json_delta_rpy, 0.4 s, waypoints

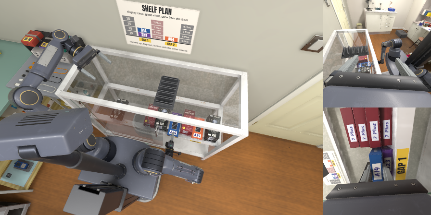R 357 -273 664, 100 0 -1, -1 1 -100, 29. L 398 142 1356, -27 -86 -43, -95 30 0, 110. Base. Camera -29 -273 1949, 43 11 -90, 23 -97 -1

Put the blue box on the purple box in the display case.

{"right": {"position": {"x": 1.5, "y": -0.1, "z": -3.2}, "rotation": {"roll": -0.2, "pitch": 0.0, "yaw": 0.0}, "grip": 0.39}, "left": {"position": {"x": -0.2, "y": 0.0, "z": 0.1}}}
